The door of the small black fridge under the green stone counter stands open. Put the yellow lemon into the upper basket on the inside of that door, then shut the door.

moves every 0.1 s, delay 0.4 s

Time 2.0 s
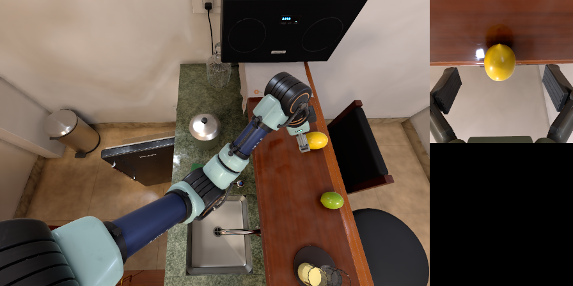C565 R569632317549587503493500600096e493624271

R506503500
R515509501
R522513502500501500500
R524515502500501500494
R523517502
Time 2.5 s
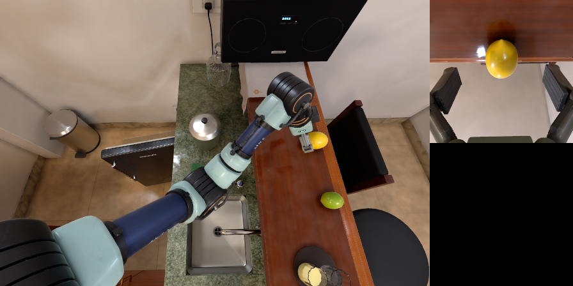C565 R569633317550587503493500600096e493623271

R519519501501500500486
R514518500
R510515500
R506511501
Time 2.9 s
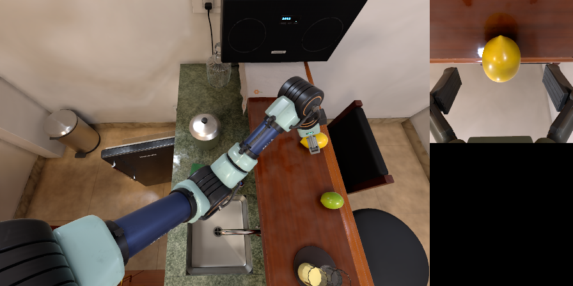C565 R579639318550587502494501600094e497620272

hold
R501501500
R500501500500500500468
hold
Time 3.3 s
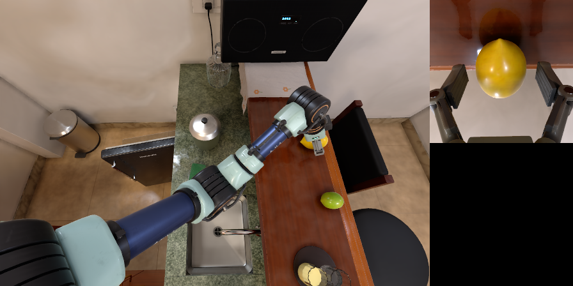C565 R585646318549587503494500600082e499620271

hold
hold
hold
hold
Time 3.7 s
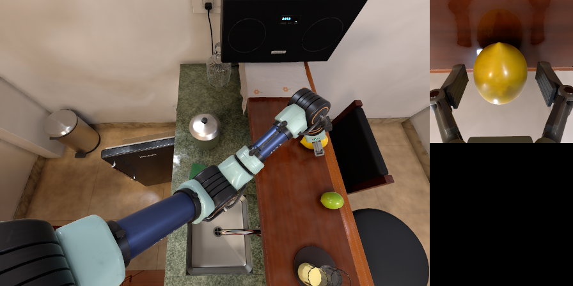C565 R585647318550587503494500600079e499620271

hold
hold
R500488500
R498475501
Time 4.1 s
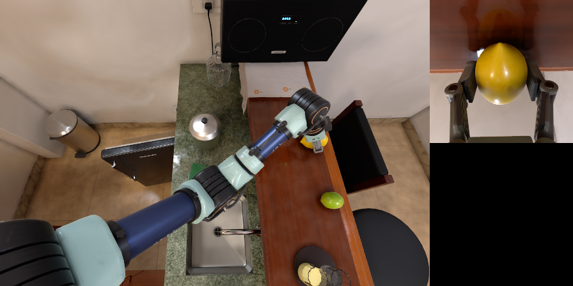C565 R585647318550587503494500600054e499620271

R488472507503501499500
R474478513506502499500
R462489518508503500500
R455499520510503501500
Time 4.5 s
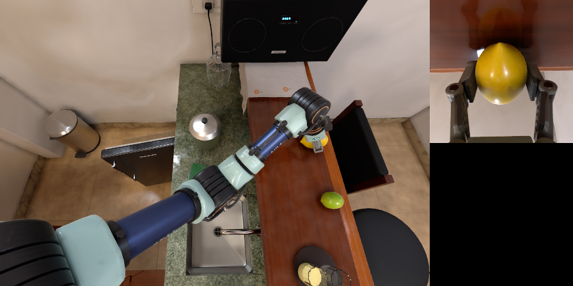C565 R585643318550587503494500600054e500619272

R451504519511503501500
R449505517511503502500
R448504515511503503500
R447504514511503503500
